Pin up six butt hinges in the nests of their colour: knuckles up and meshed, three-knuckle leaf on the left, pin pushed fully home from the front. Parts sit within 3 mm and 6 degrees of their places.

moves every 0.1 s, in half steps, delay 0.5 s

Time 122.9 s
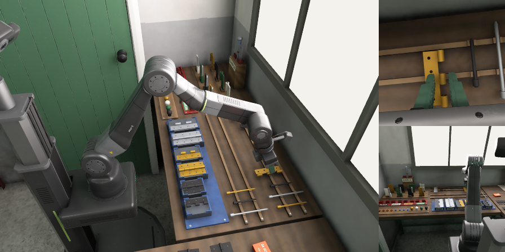C540 R574713437534594507518501402020e473614446

R498504502
R498508500
R498508500
R500508500
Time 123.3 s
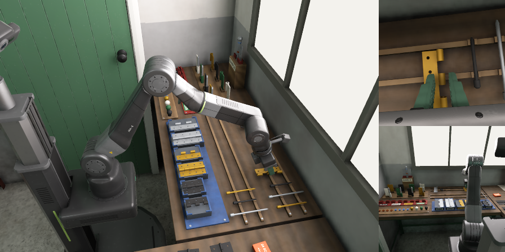C540 R574714436537593507518501402020e473614446

R500508500
R500506500
R498506502
R498504502
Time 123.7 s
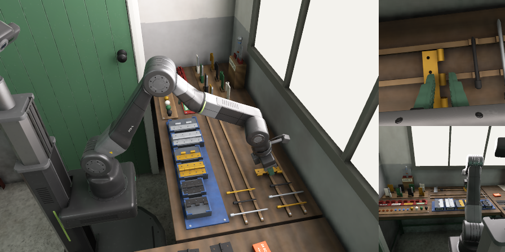C540 R574715437537593507518501402020e473614446

hold
hold
R498502500
R498504500
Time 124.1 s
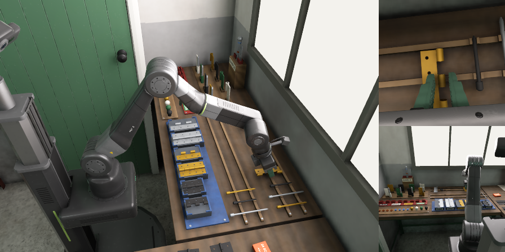C540 R575717437537593507518501402020e475615446

hold
hold
R498504500500500500479
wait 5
R500494500
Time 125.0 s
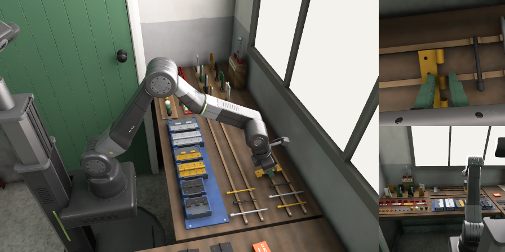C540 R575718437537593508518501402020e475615446

R500478500
R484456504
R457440512500500500500
R424448522498500502500
R393474531498500504500
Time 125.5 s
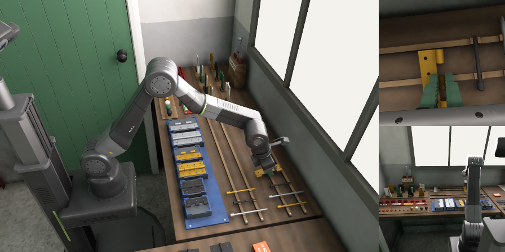C540 R575718437537593508518501402010e475615446

R373494537499500506500
R365500538499500506500
R365502538499498506500
R365502540499498506500
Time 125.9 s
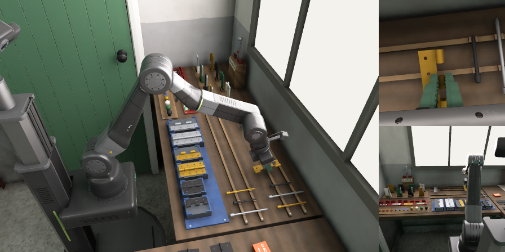C540 R571710438537593507518501402010e469611446

R367500540499500506500
R365500538499500506500
R373500535499498506500
R389500532
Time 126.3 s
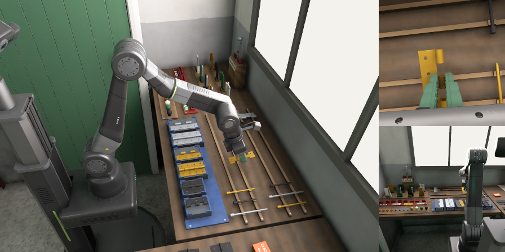C540 R548707444534594506518500402010e448600449

R414502525500500504500
R442502518
R469500509
R488500503
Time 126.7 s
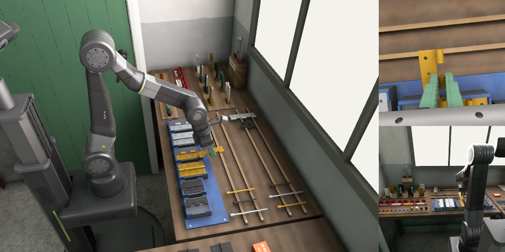C540 R515707454530595505518499402010e426593448

hold
hold
hold
hold
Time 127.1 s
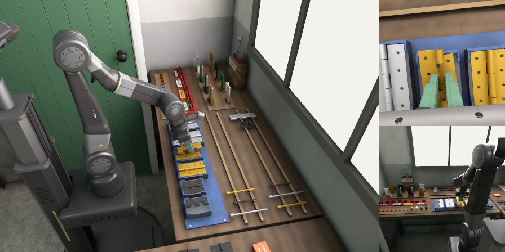C540 R497708459528596505519499402010e410592444

hold
R502500500
hold
hold
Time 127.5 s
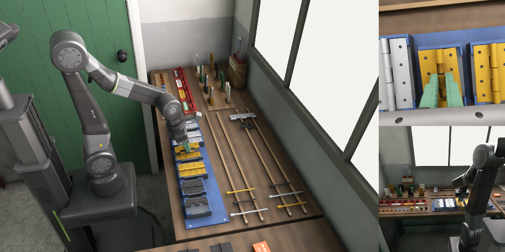C540 R494708460528596505519499402010e409592444

R500498500
hold
R500500500498498504500
R498502502498494516500
R496504504499490528500
R498506504500492522500
R500506500
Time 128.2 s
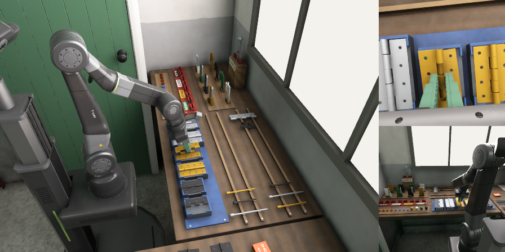C540 R494708460528596505519499402010e409592444

R498506498
R498506500
R502504502
R504502502
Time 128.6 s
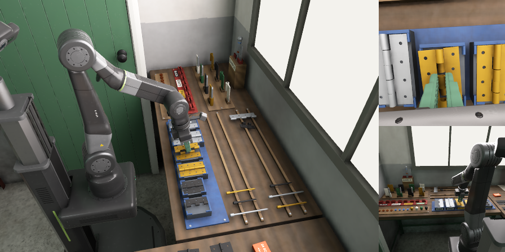C540 R494709460514599505524501403010e414592446

hold
R502498500
R502498500
R500500500
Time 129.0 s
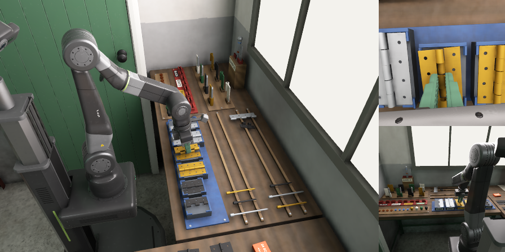C540 R494710460513599505524502403010e417592447

R498502500504500500500
R498502500506500499500
R498500496504504502500
R499500494502506502500
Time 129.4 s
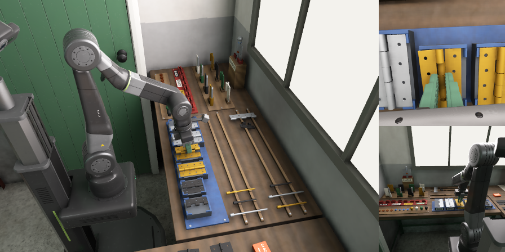C540 R495710461513599505524502403010e418592447

R502500496500506500500
R502500498498506500500
R500500498500504500500
hold
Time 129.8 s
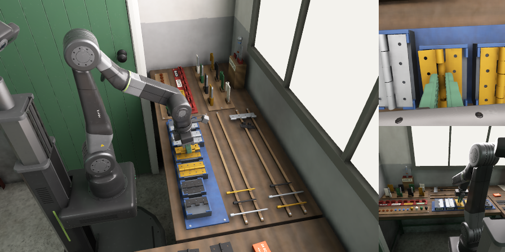C540 R495711461513599507524504403010e418592447

hold
R500498500
R500498500498500500500
R498498500496500500500
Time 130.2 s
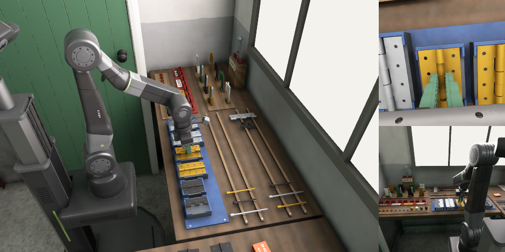C540 R495711460512599507520504402010e418592447

R496500502494500501500
R496502500494498503500
R498502500
R500504500500500504500
R500504500500500504500
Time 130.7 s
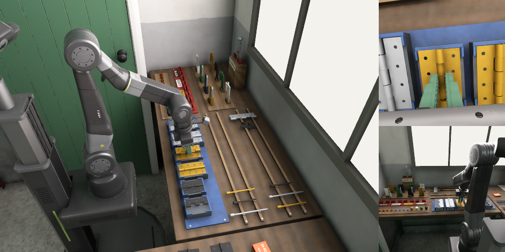C540 R495711460513599507519504402010e418592447

R502504500
R504502502
R502502502500500498500
R502504500502500496500
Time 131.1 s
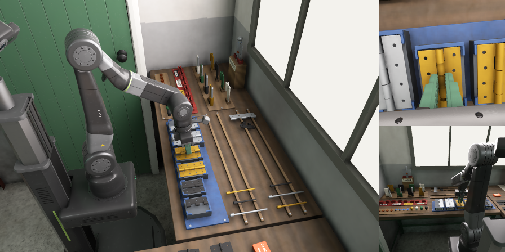C540 R494711460511599503520501402010e419592448

R502506500501500494500
R502506500501500494500
hold
hold
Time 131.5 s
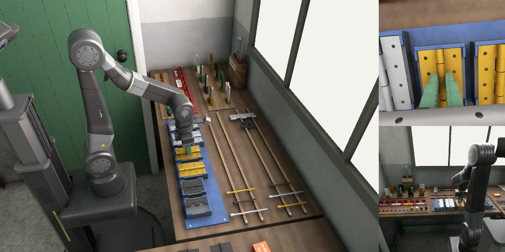C540 R495712460509600503520502402010e421593448

R500500500
hold
hold
hold
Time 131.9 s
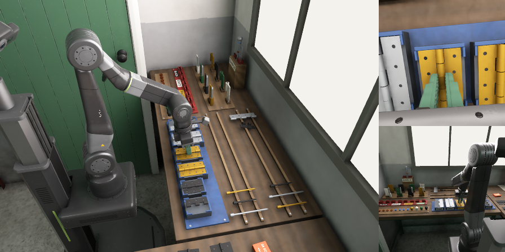C540 R495712460513599504520502402010e419592448

hold
hold
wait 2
R500500500500500500510
hold
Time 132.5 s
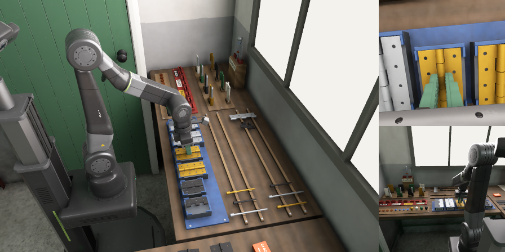C540 R495712460513599504520502402010e419592448

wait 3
R500490500
R502478502
R520474516
R548476539498500502500
R575486563496500504500
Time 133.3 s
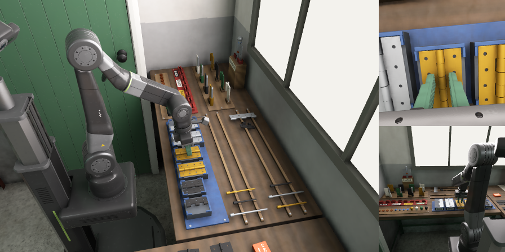C540 R495712460513599504520502402020e419592448

R592496577496500504500
R599502584498500504500
R601502584498500504500
R601500584498500504500
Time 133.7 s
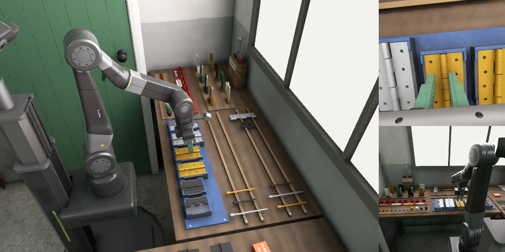C540 R498708462513599504520502402020e418592448

R601500584498500504500
R601502584498502504500
R599502584498500504500
R592500577498500504500
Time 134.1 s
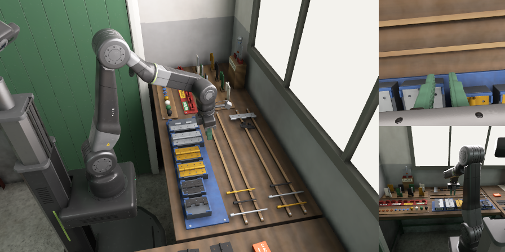C540 R519707480509600502520500402020e436596458

R581498566
R561498550500500500500
R540498534
R520498518500500500500
